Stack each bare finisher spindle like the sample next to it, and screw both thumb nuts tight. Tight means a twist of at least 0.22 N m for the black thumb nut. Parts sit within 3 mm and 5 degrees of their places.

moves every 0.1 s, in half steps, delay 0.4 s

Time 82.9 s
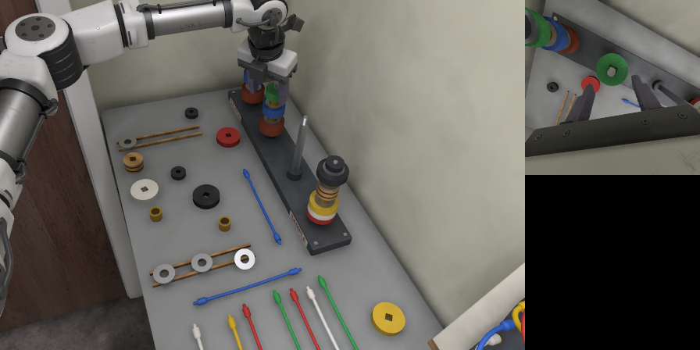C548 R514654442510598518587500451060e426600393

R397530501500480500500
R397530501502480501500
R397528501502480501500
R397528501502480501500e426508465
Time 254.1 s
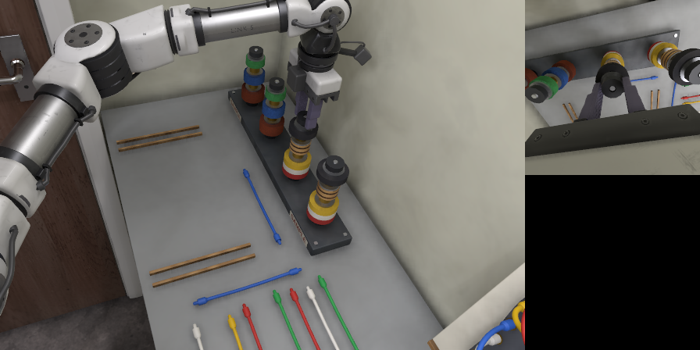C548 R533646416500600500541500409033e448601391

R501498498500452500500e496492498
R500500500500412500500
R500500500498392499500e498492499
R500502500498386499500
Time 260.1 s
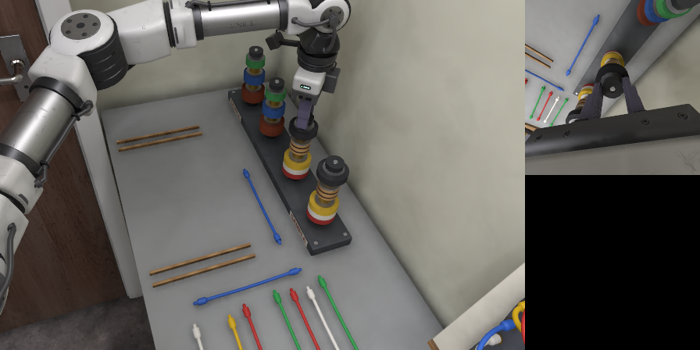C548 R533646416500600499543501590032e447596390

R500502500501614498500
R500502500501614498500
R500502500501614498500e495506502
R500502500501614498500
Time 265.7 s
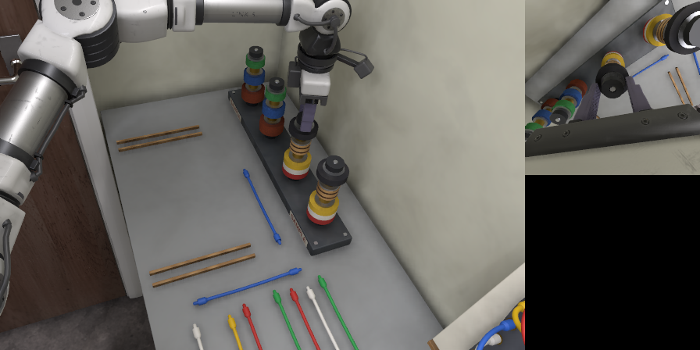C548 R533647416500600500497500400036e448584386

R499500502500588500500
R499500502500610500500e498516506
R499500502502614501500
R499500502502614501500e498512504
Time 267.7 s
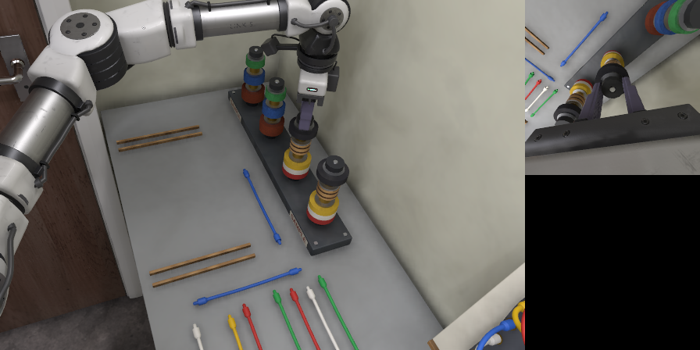C548 R533647416500600499523501597032e447596390

R500500500503614499500
R500500500503614499500e497504501
R500500500501614498500
R500500500501614498500e499506502
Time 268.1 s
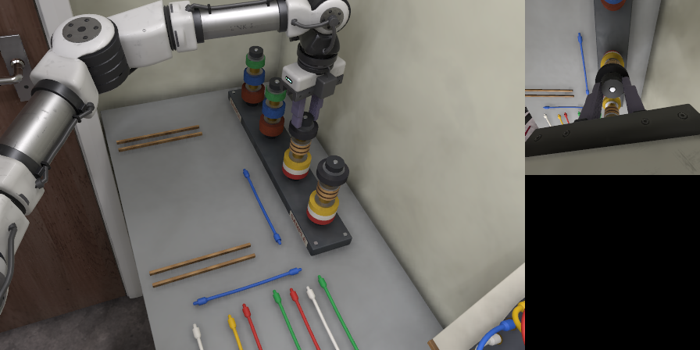C548 R533647416500600499587501549032e447598390

R500500500501614498500
R500500500501614498500e497504501
R500500500500606500500
R499500502500568500500
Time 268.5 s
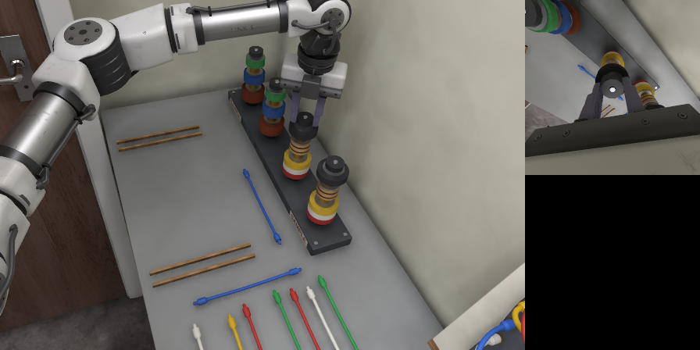C548 R533647416500600500595500468032e447599390

hold
R499500502500504500500
hold
R499500502500500500512
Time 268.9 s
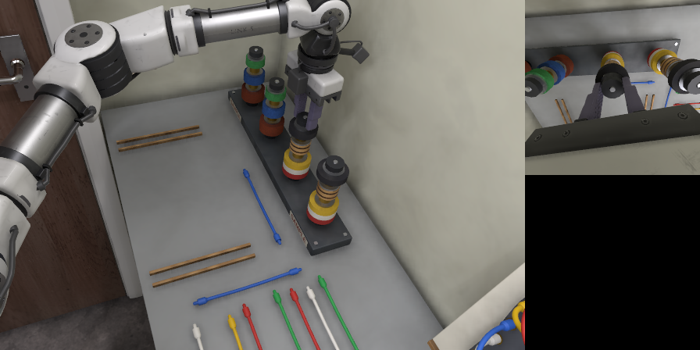C548 R533647416500600500546500411032e447601391

hold
hold
hold
R500500500500492500500
R501500498500454500500e498494499
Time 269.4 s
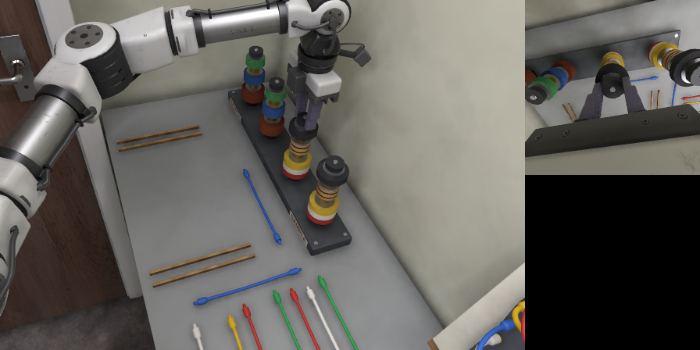C548 R533647416500600500541500409032e448601391

R501500498500414500500
R500500500500394500500e498492499
R500500500498390499500
R500500500498390499500e498492499
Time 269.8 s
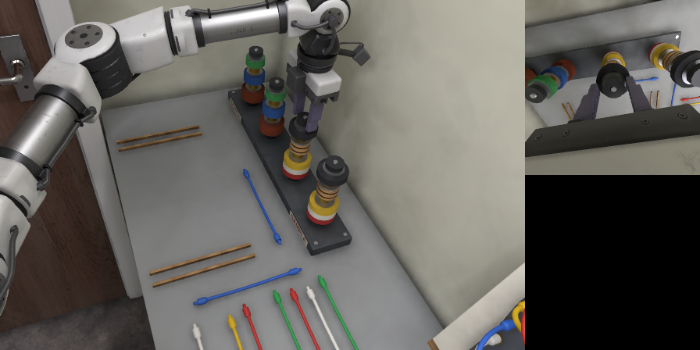C548 R533647416500600500546500411044e447601391

R500502500500390500500
R500500500500390500500e496490498
R500500500500388500500
R500498500498388499500e503490499
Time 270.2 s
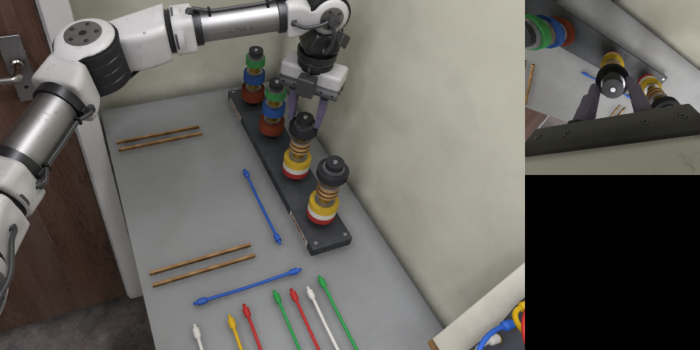C548 R533647416500600499595500468044e447600391

R500500500498390499500
R500500500500390500500e501488498
R500500500500390500500
R500500500498390499500
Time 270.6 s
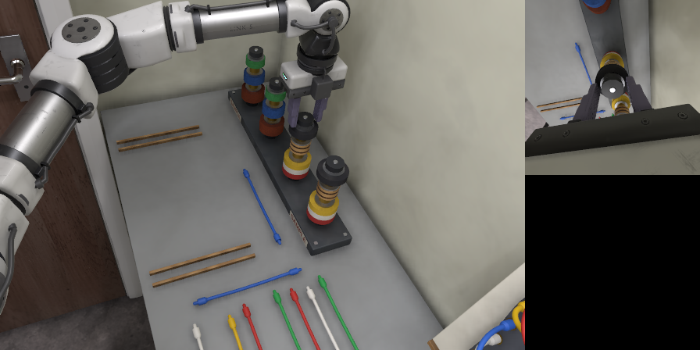C548 R533647416500600500588500547044e447598390

R500500500498390499500e503492499
R500500500497390501500
R500498500498390499500e501486498
R500500500498390499500
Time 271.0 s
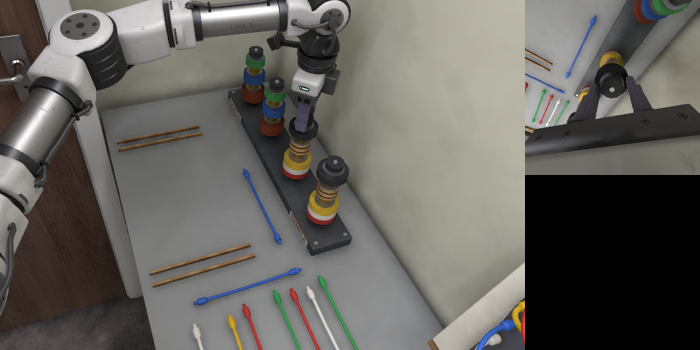C548 R533647416500600500528500596044e447596390

R500500500500388500500e497488497
R500502500500388500500
R500500500498390499500e503484497
R500498500498390499500
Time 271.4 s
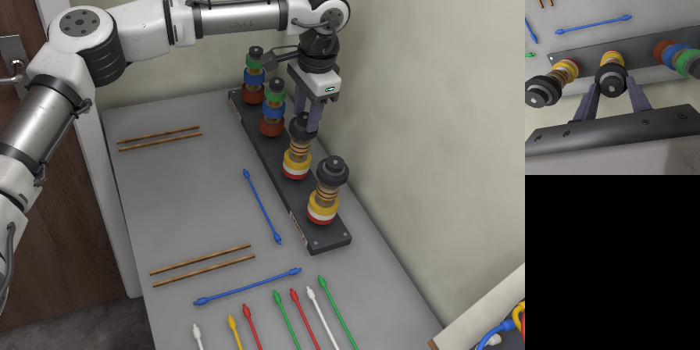C548 R533647416501600500450501586044e447595390

R500498500500390500500
R501500498498390499500e502486496
R500500500498390499500
R500500500498390499500e502482494
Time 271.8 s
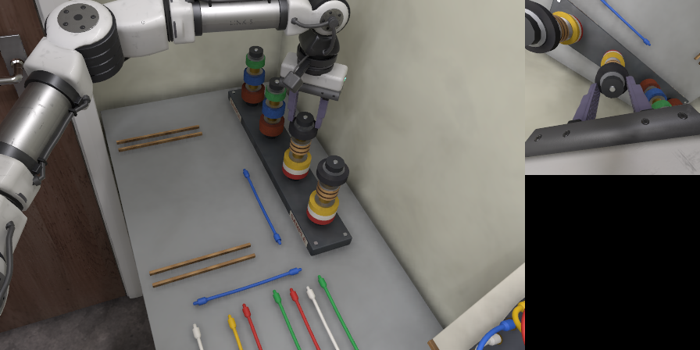C548 R533647416500600500403500523044e447592389

R500502500498396499500
R500498500500434500500
hold
R500500500500496500500
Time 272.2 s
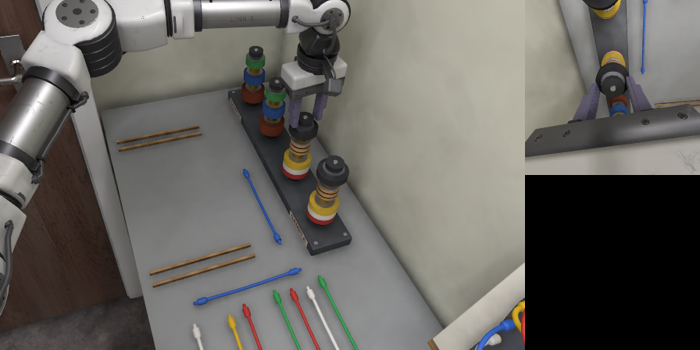C548 R533647416500600500416500445044e447589388

R500502500500500500479
hold
R500500500
hold
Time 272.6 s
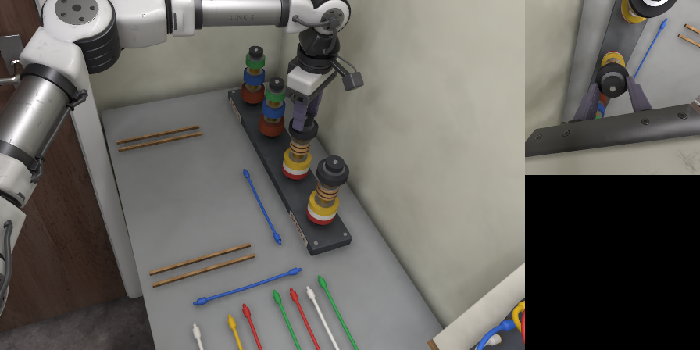C548 R533647416500600500444500417044e447587388

hold
hold
R502500501500508500500
R502500501500544500490
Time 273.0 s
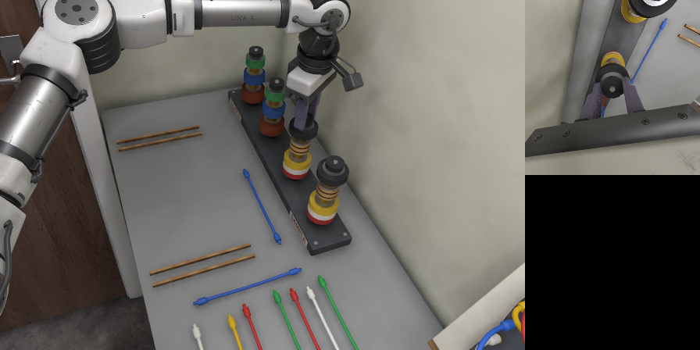C548 R533647416500600500444500417031e447588388

R502500501500586500500e499508502
R502500501500608500500
R502500501502612501500
R500500500503612499500e498514506
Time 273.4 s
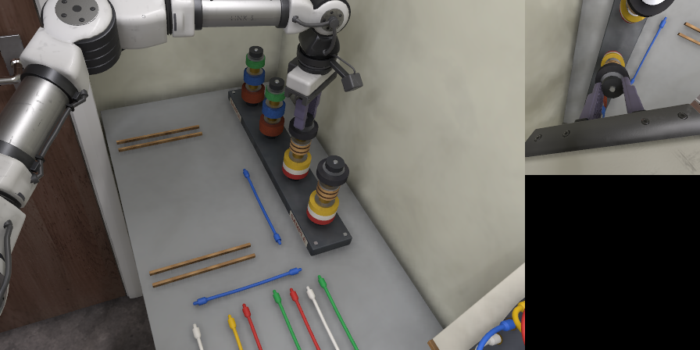C548 R533647416500600500439500421031e447588388

R500500500503612499500
R500500500503610499500e497508503
R500500500502610501500
R500500500502610501500e501510503
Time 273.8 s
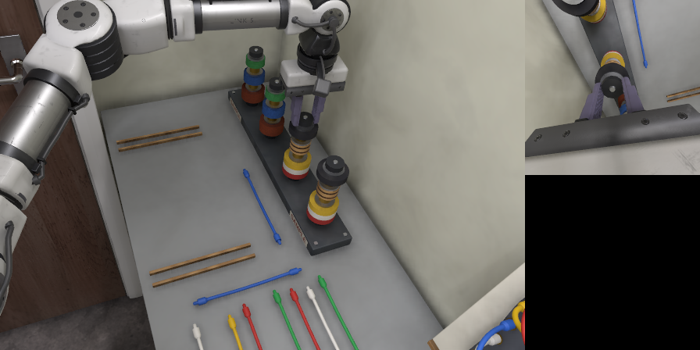C548 R533647416500600499401500485031e447591389

R500500500502612501500
R499500502503612499500e501506503
R499500502503610499500
R499500502503610499500e499506502
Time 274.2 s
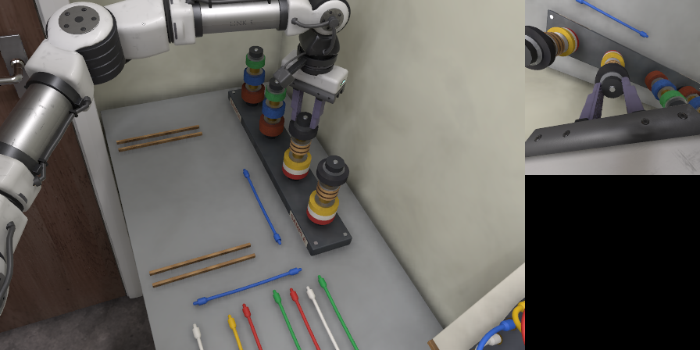C548 R533647416500600499421500561031e447593389

R499500502503610499500
R499500502503610499500e499506502
R499500502503610499500
R499500502503612497500e498506504
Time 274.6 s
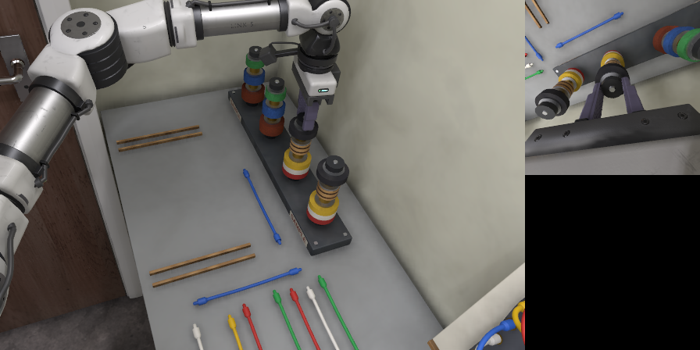C548 R533647416500600499489501599031e447596390

R499500502503612497500
R499500502503610497500e497504503
R499500502502610496500
R499500502502610496500e492506503
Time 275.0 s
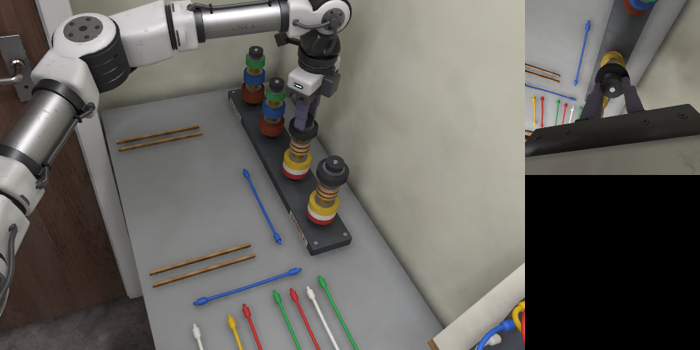C548 R533647416499600499565501576031e448597390

R499500502501610498500
R499500502501612498500e493508501
R499500502501612498500
R499500502501610498500e493506501
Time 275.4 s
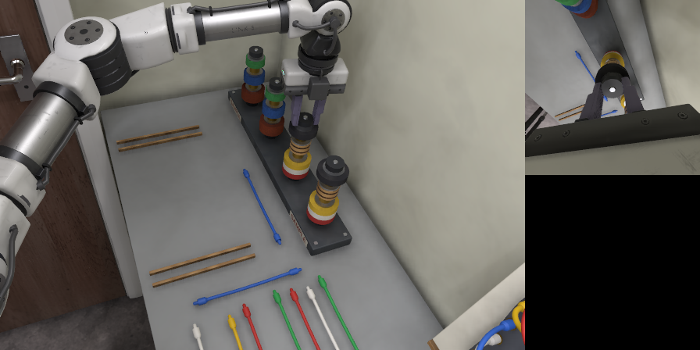C548 R533647416499600499600501506031e448599390

R499500502501602498500
R499500502501566498500
R501500503501526498500
hold
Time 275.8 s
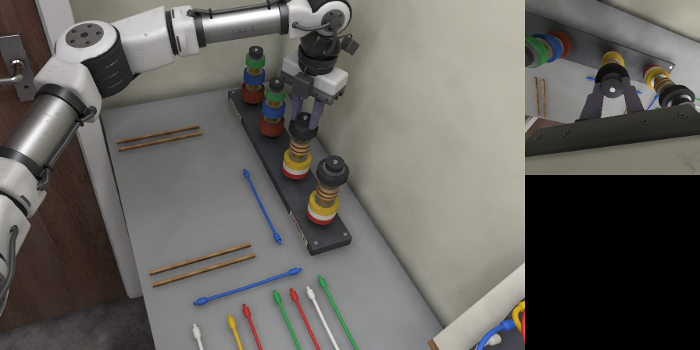C548 R533647416499600500573501431031e448601391

hold
R499500502501498498513
hold
hold
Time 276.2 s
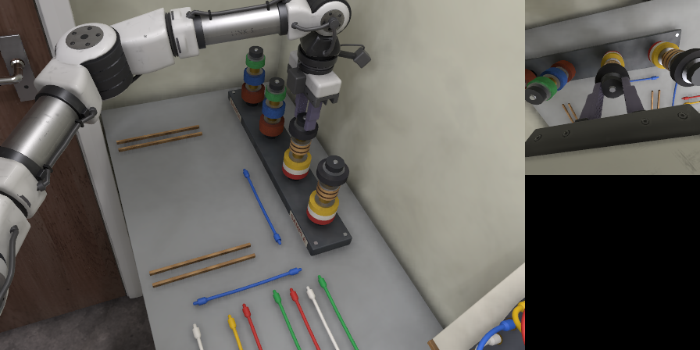C548 R533647416499600500540500409031e448602391

hold
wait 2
R501500498500492500500e503490499
R500500500498454499500e498490499
R502500501498414499500
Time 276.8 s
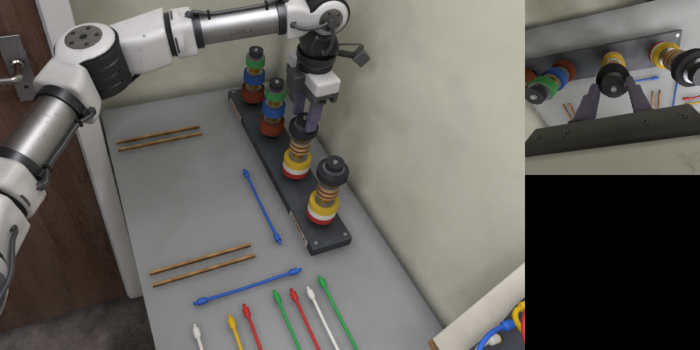C548 R533647416500600500541500409044e447602391

R500500500500394500500
R501500498500388500500e503490499
R500500500500388500500
R499498502498388499500
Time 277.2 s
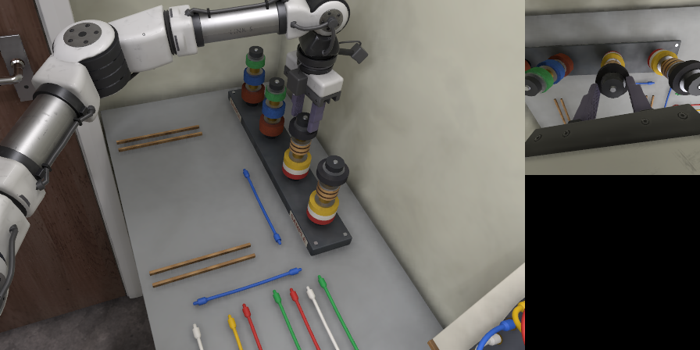C548 R533647416500600500560500420044e447600391

R500500500498388499500e500494500
R500502500498388499500
R500500500500388500500e503490499
R500500500500396500500
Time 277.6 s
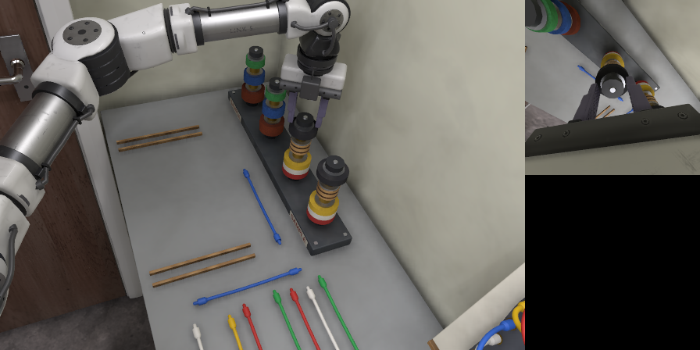C548 R533647416500600500599500488044e447599391

R500498500500434500500
R500500500498474499500
hold
R500500500500500500479
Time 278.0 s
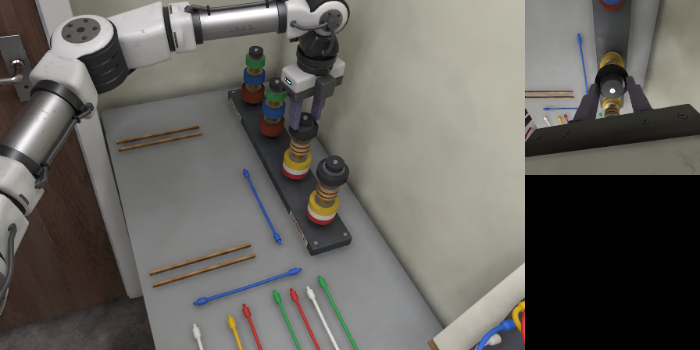C548 R533647416500600500576500564044e447598390

hold
hold
hold
hold
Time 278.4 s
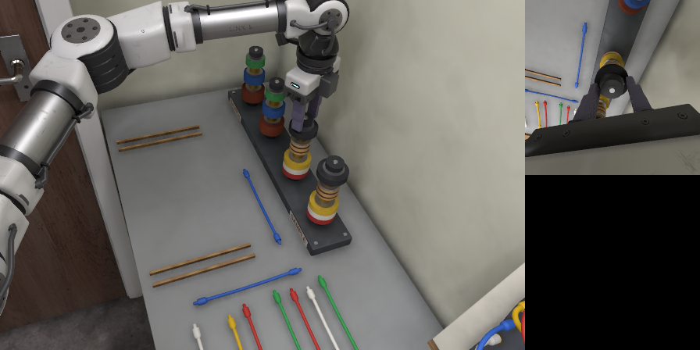C548 R533647416501600499562500579044e447598390

hold
R500500500500508500500
R500500500500544500500e504494500
R500500500502584501500
R500500500502606501500
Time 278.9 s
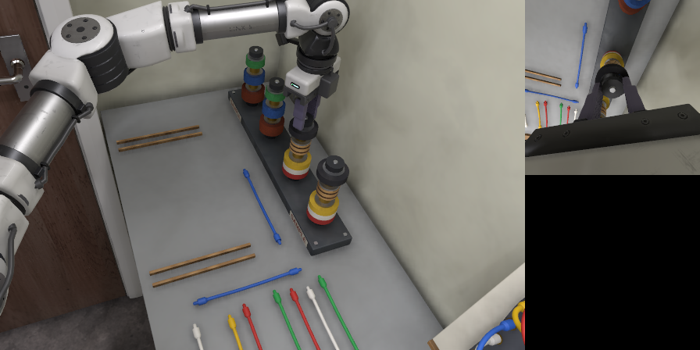C548 R533647416500600500562500579033e447598390

R500500500502610501500e502506501
R500500500500610500500
R500500500502602501500e500504500
R500500500500564500500
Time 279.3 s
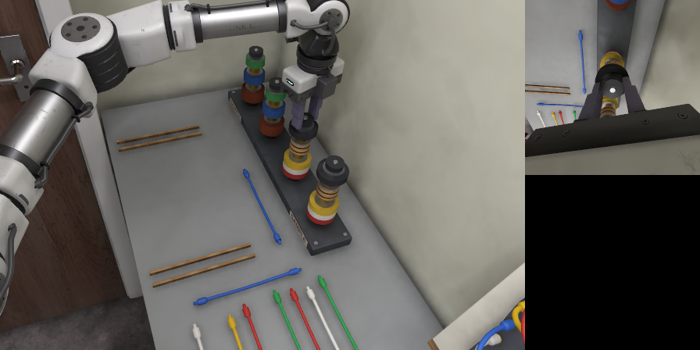C548 R533647416500600500583500556033e447598390

R500500500500524500500
hold
hold
R500500500500546500500
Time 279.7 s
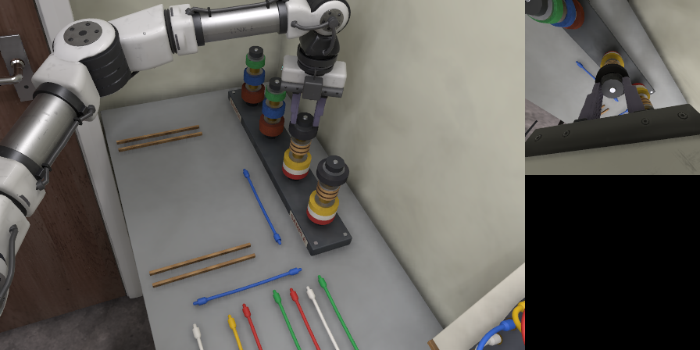C548 R533647416500600500598500481033e447600391

R500500500500584500500e500500500
R500500500500564500500
R500500500500526500500
hold
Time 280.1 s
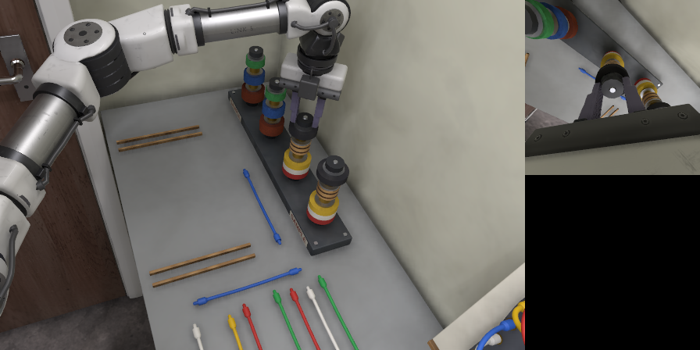C548 R533647416500600500596500471033e447600391

hold
R500500500501546498500
R499500502503584499500
R499500502502566501500e500502500
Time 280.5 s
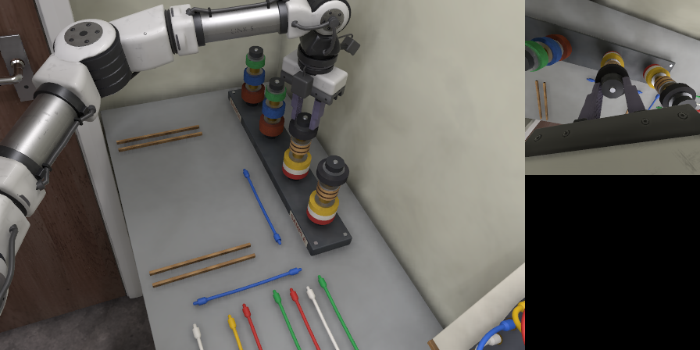C548 R533647416500600499577500436033e447600391

R499500502500526500500
hold
hold
R497500501500502500515
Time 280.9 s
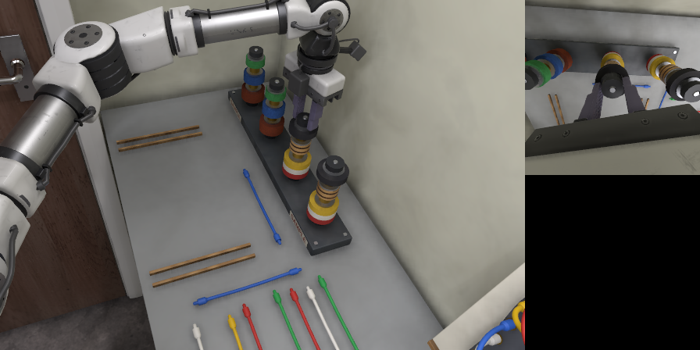C548 R533647416500600500554500416032e447601391

hold
hold
hold
hold
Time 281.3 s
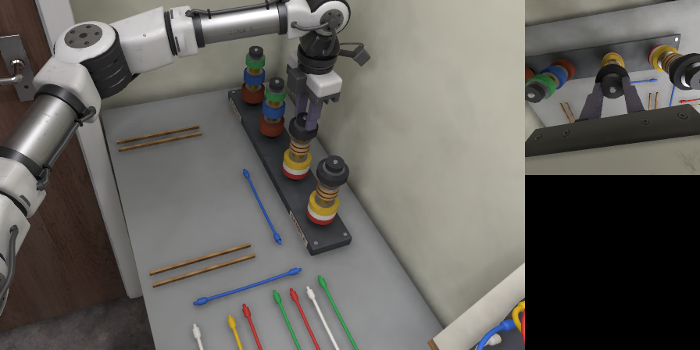C548 R533647416500600500545500410031e447601391

hold
R489476495
R474450489
R448440480e448468504
R425446467e426466505
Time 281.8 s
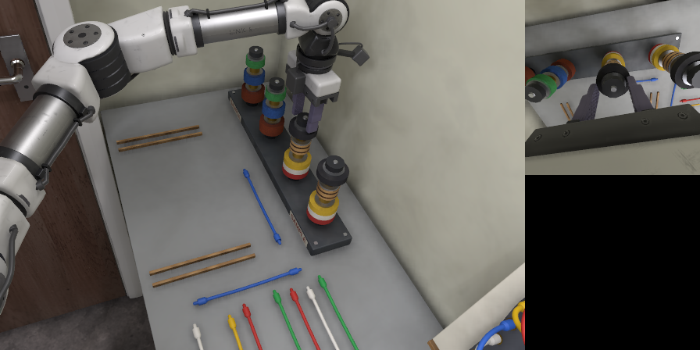C548 R533647416500600500544500410046e447601391

R414454467
R417462466
R426470470
R439474476e441486494
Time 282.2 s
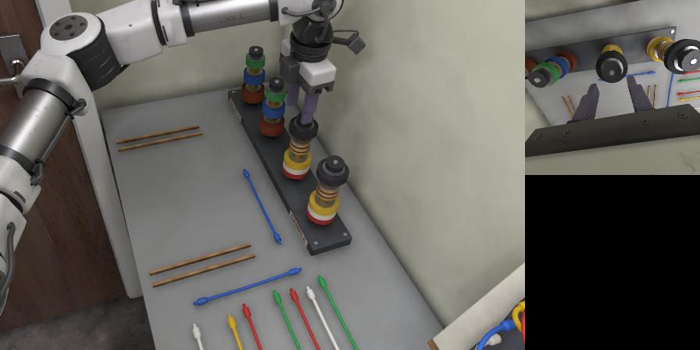C548 R528639414501600500544500410046e441597391

R453480482
R467486486
R482494492
R494498498
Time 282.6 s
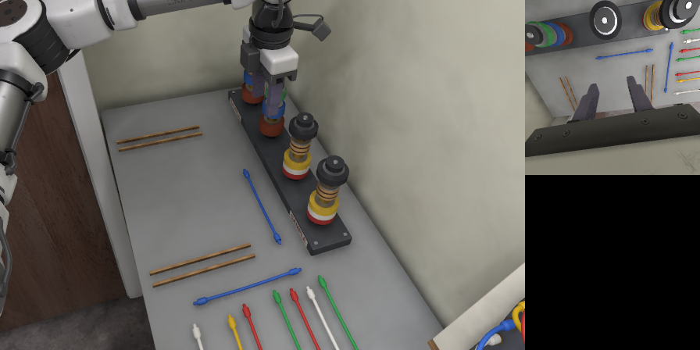C548 R510631407501600501544500410046e424594392

hold
hold
hold
hold
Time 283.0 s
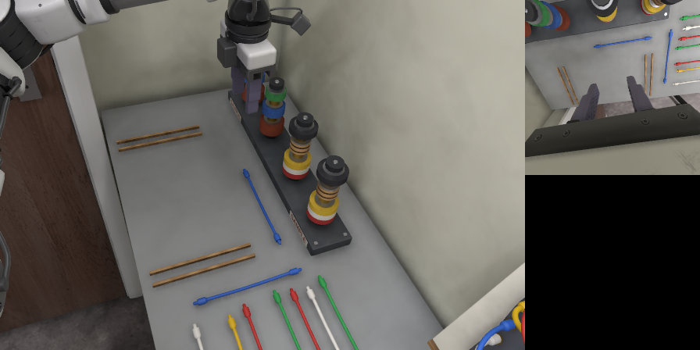C548 R503627404501600500544500410046e416592391

hold
hold
hold
hold
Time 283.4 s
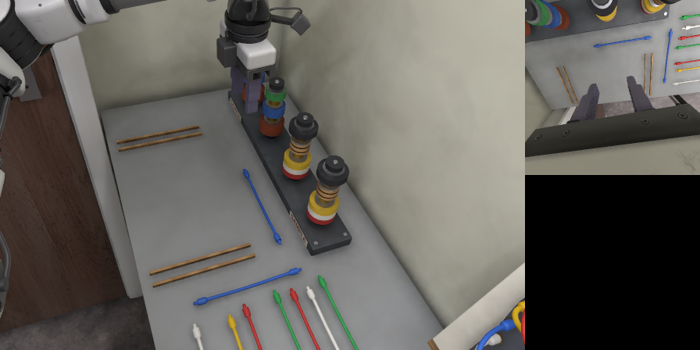C548 R503627404500600500544500410046e416592391

hold
hold
hold
hold
